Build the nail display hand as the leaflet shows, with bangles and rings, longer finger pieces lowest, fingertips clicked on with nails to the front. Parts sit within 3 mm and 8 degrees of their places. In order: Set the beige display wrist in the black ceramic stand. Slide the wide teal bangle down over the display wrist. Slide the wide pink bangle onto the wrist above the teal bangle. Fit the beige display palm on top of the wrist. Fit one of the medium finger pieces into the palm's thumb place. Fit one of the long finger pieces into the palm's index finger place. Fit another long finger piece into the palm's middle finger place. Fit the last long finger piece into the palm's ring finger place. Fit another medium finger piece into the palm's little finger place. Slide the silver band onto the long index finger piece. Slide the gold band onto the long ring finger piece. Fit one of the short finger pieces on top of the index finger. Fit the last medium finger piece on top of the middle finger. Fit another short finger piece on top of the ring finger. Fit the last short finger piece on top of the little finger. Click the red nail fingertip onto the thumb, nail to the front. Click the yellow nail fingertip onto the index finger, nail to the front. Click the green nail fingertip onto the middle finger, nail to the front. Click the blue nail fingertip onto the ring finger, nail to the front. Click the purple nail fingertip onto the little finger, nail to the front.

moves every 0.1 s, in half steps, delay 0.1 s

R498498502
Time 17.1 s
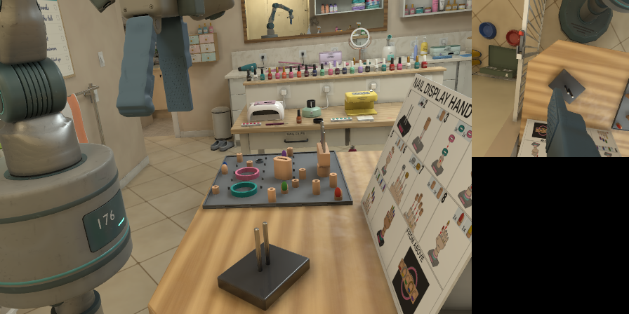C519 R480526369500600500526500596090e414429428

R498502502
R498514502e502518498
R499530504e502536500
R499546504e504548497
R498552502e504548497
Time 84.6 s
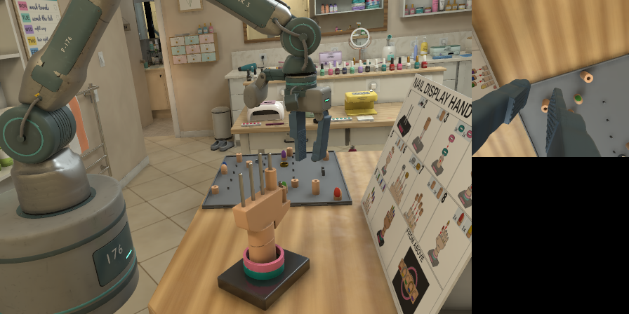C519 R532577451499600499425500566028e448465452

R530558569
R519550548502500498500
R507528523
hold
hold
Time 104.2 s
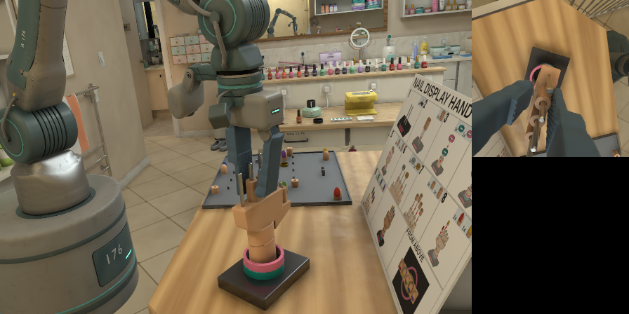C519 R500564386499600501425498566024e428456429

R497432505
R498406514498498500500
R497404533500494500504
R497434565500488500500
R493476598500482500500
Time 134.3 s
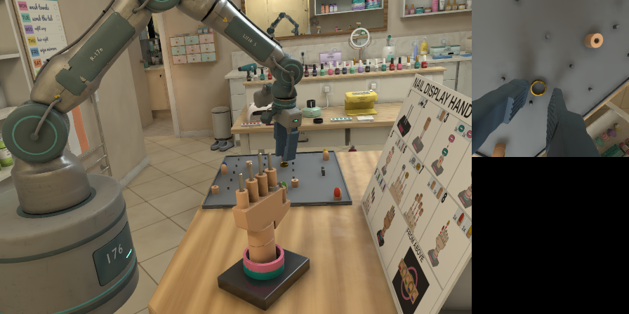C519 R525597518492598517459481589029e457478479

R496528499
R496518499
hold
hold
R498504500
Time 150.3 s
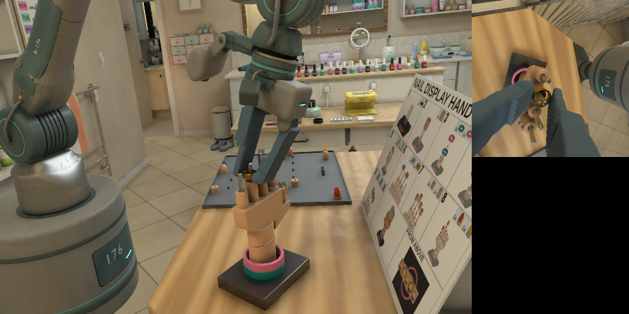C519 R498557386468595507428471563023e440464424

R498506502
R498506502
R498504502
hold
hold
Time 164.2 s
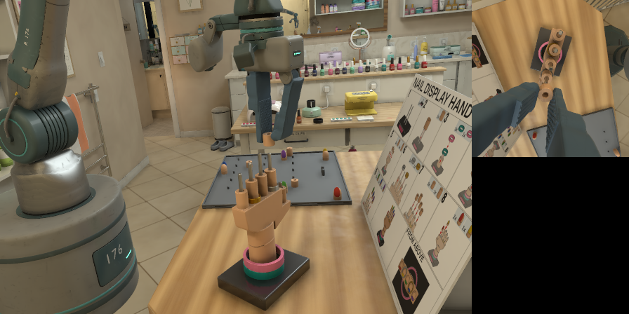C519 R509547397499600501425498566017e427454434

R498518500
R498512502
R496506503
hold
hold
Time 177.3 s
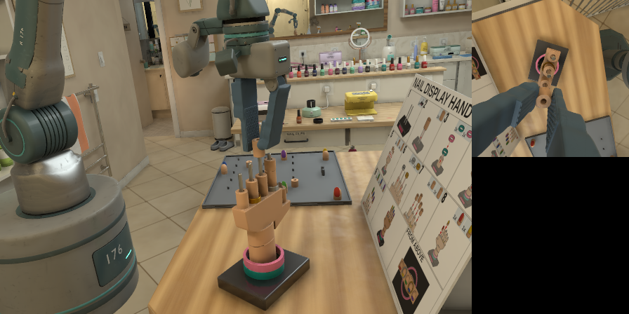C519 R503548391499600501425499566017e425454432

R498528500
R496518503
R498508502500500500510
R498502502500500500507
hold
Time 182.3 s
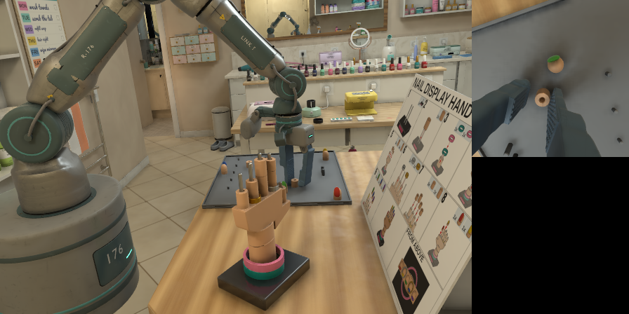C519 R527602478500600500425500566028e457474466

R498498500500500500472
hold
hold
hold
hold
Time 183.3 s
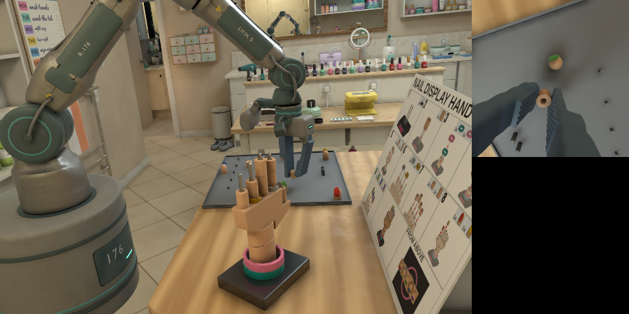C519 R527594477500600500425500566017e455471465

R479418434
R474426417
R471434409
R471436405500500502500
R471438405
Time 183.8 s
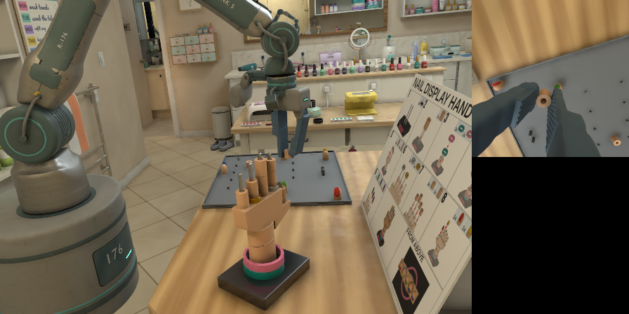C519 R522575459500600500425500566017e442461456

R470440403
R468442403
R468444403
R470444401
R470446401
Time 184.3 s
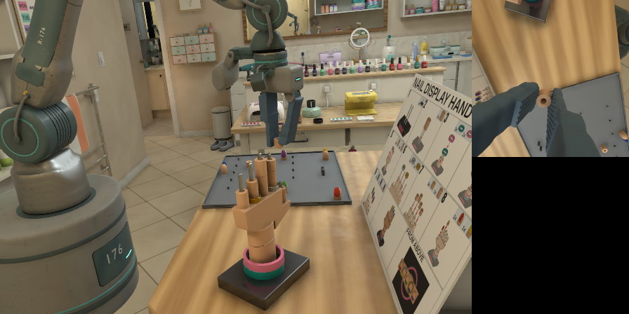C519 R514560434500600501425499566017e431454447

R470448399500500502500
R468450399
R470452399
R470456399
R467462398
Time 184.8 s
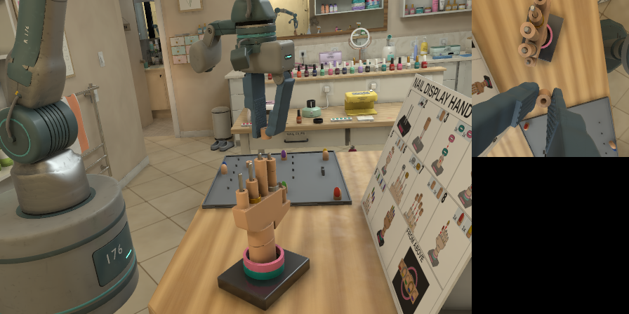C519 R507548409499600502425498566017e424452440

R468472399
R474492417
R482510442
R490512471
hold
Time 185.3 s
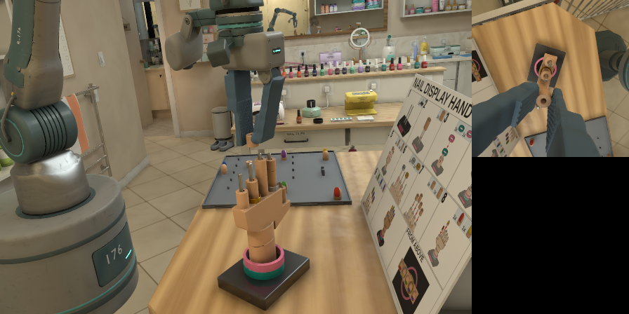C519 R501545388499600502425498566017e423453432

hold
R499498504
hold
hold
R499498504
hold
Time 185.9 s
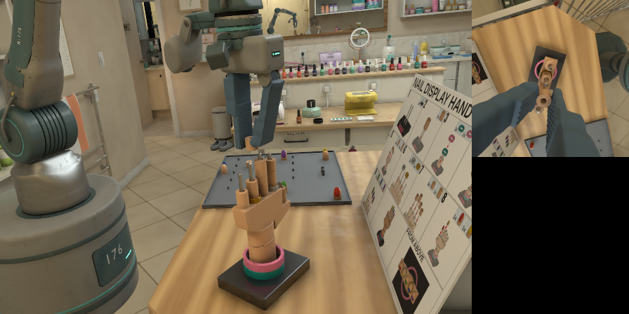C519 R501545387499600501425498566017e423453432

R499498504
hold
hold
R493506495
R488514490
R488520490
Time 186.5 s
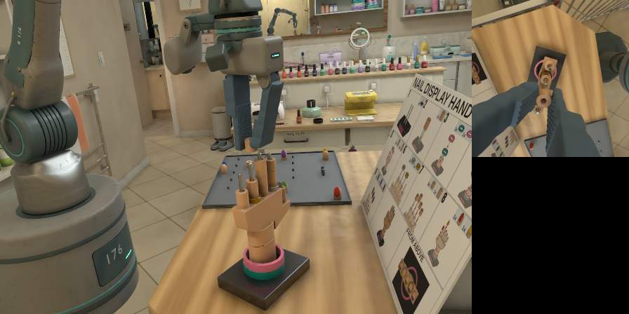C519 R500547387499600501425498566017e423453432

R495520497
R498518502
R498514502
hold
hold
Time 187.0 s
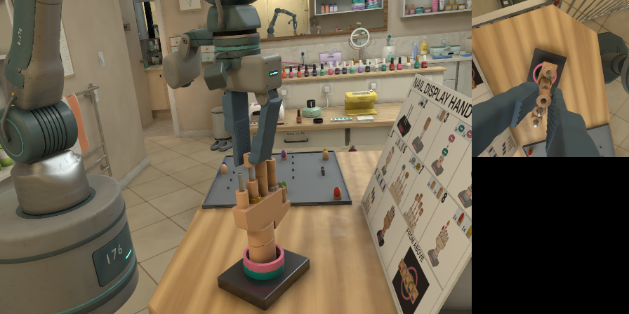C519 R500552386499600501425498566017e424454431

hold
R498498502
R498500502
R498508502
R498518502
R498522502
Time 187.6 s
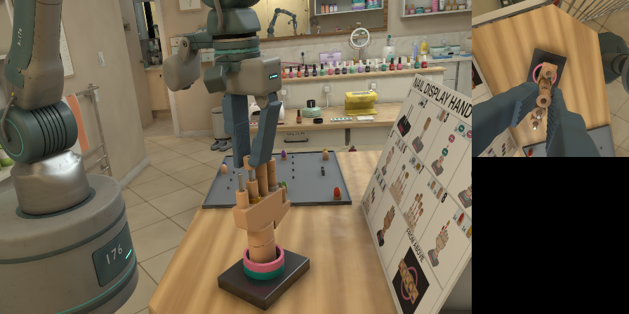C519 R500553386499600501425498566017e424454431

R498520502
R496512503
R498506502500500500510
R498502502500500500507
hold
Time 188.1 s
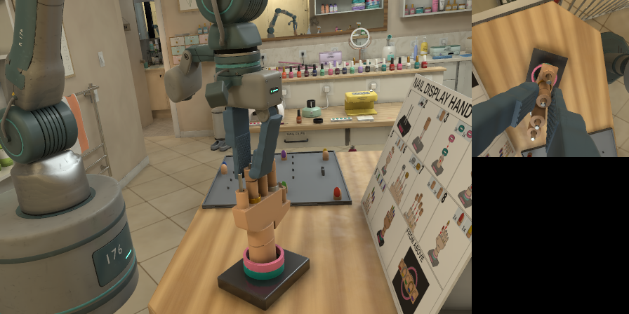C519 R499557386498600501425498566019e425455430

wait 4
R496494503
R497486505
R497462505
R497436508
R498426533
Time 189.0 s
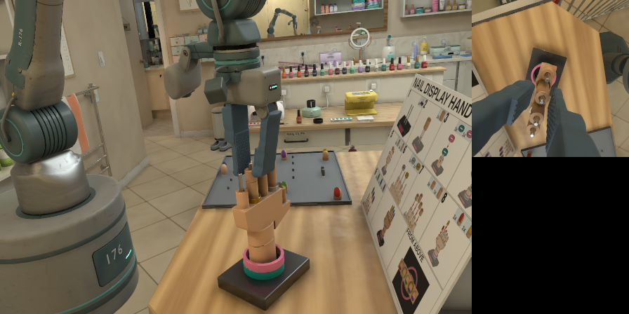C519 R499554386498600501425498566024e424454430

R497436565500500500504
R499468595
R499498609
R498522613
R497530611
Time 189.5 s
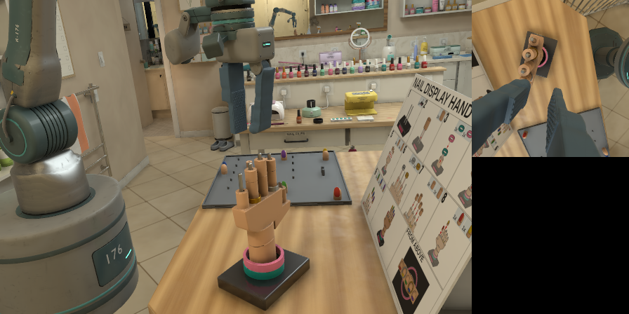C519 R499543403499600501425499566028e417450439

R497534609
R497536607
R499540607502500498500
R499542607
R499544605
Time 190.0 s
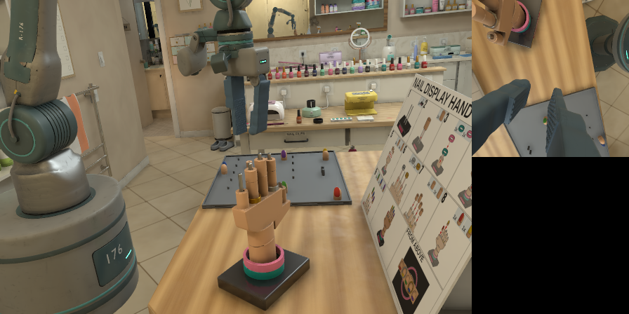C519 R499553431499600500425499566028e415448447

R497544605
R497546605502500500500
R497546605
R498546603
R498544603
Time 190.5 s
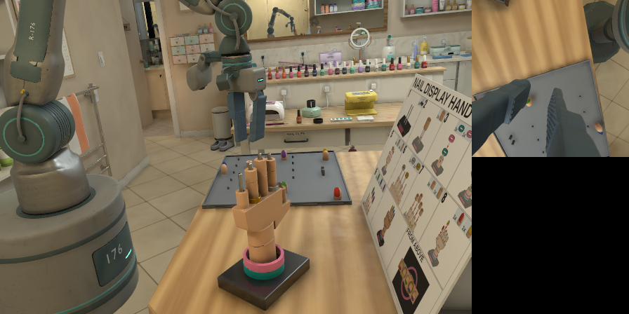C519 R499564458499600500425500566028e419449454

R498546603
R497546605
R499546605502500498500
R498544603
R498544603
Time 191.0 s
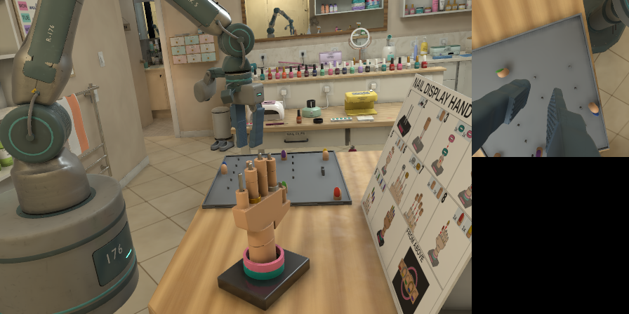C519 R499576484500600500425500566028e427453464

R499542605502500500500
R499542605
R498538603
R498532589
R498524571
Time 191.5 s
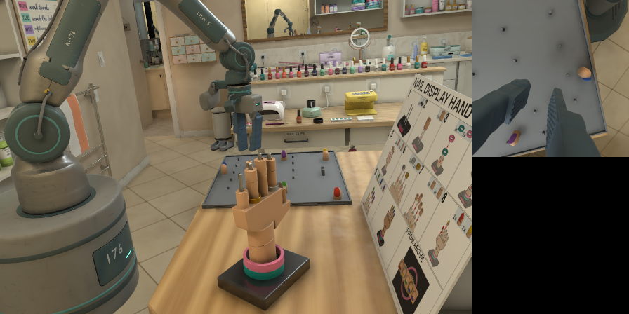C519 R499587511500600499425500566028e435460479

R499514538
hold
hold
R498496498
hold
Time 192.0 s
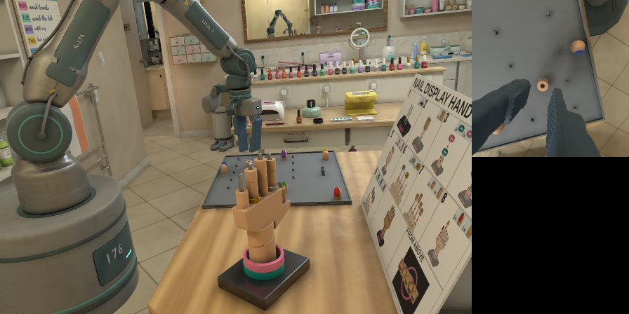C519 R499591520500600500425500566028e438463484

hold
hold
R498496498
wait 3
R497520496
R497542494
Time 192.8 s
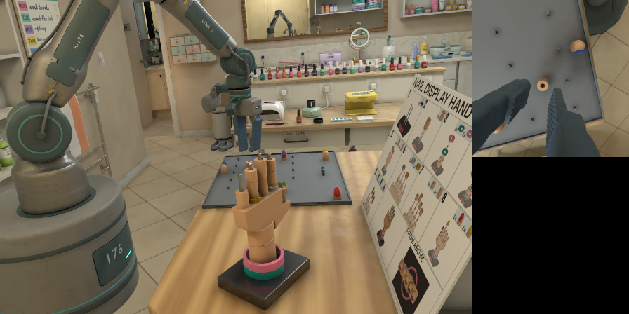C519 R499591521500600500425500566028e437463484

R499552494
R500546498
R497530496
R499514496
hold
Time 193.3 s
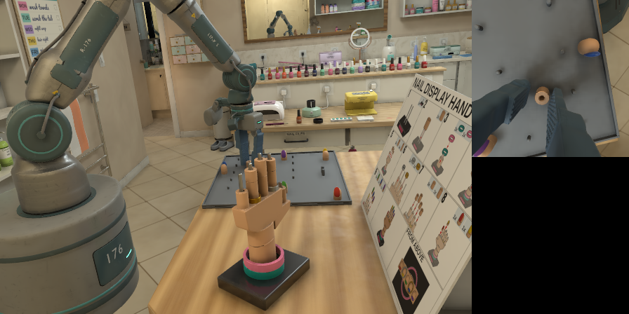C519 R499602520500600500425500566028e443468487

hold
hold
R498498498500500500472
hold
hold
hold
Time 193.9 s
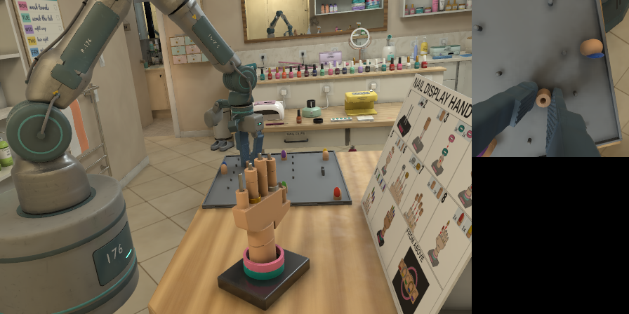C519 R499602520500600500425500566017e443468487

hold
hold
R496472486
R498446470
R496430440
R496432416
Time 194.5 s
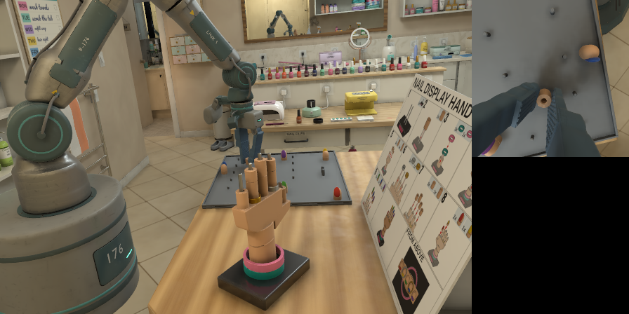C519 R499598517500600500425500566016e441465484

R496436402
R498438399
R496442400
R496444398
R495444396
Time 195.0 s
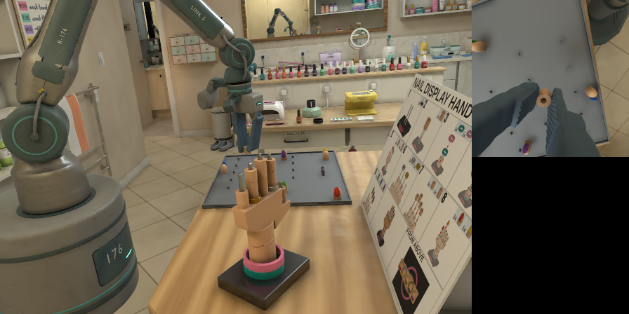C519 R499582494500600501425499566017e431456469

R497444395
R497446395
R497448395
R497448393
R497450393498500500500
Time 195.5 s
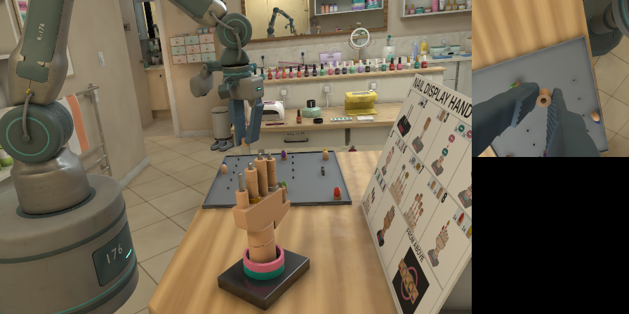C519 R498569468500600501425499566017e421450457

R497450393
R497452393
R497452391
R497454391498500502500
R497456389
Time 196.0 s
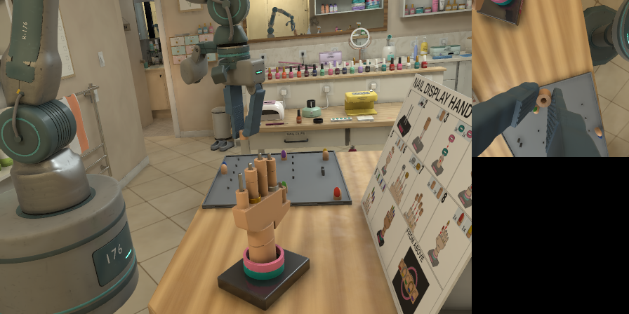C519 R498557441500600501425499566017e415448450

R497458389
R497460389
R497462389
R498466387498500500500
R498472387
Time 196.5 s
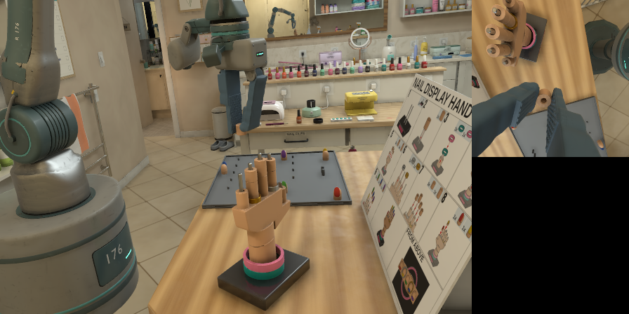C519 R497546413499600502425498566017e415448443

R498482385
R497494391
R496516416
R498532446
R499528476
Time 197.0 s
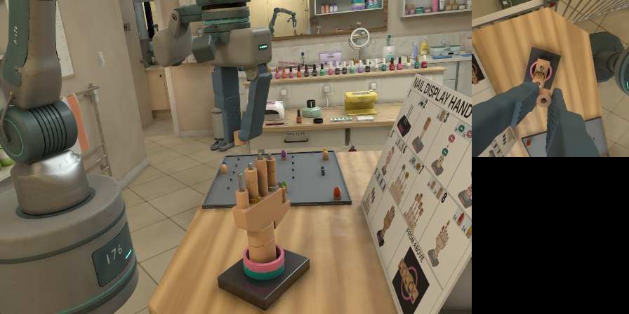C519 R497544386499600502425498566017e420452432

hold
hold
hold
hold
hold
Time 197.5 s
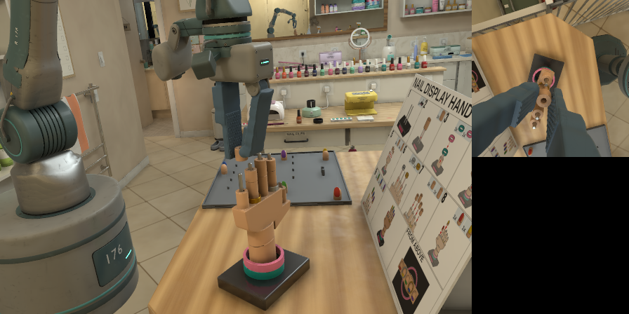C519 R497547383499600501425498566017e422453431

hold
R499498504
hold
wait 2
R493506495
R489514491
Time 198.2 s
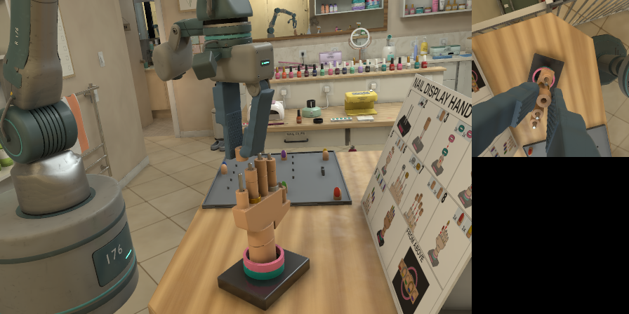C519 R497548383499600501425498566017e422453431

R491520491
R495520497
R498518502
R499514504
hold
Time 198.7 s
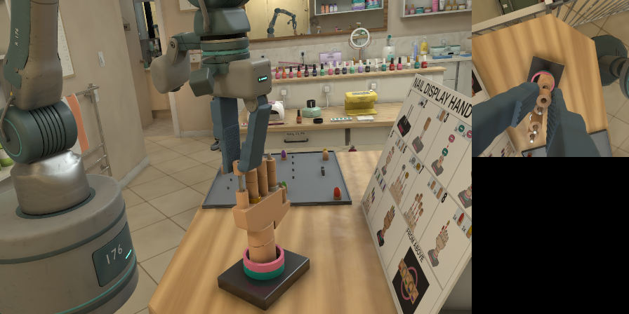C519 R496553381498600501425498566017e423454429

hold
hold
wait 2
R498508502
R496520503
R496524503
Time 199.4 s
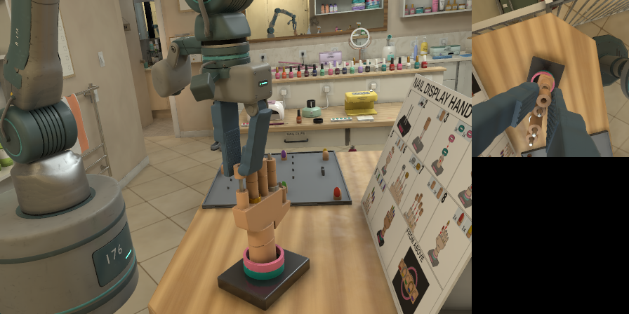C519 R496554381499600501425498566017e423454429

R498520502
R498512502
R498506502500500500510
R498500502500500500507
hold
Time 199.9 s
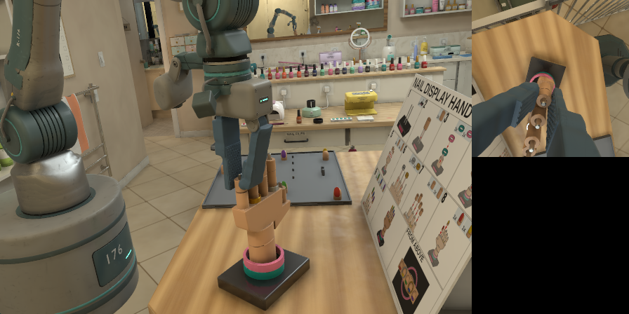C519 R496559381498600501425498566018e424455428

hold
hold
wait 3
R496494503
R497488505
R497462505
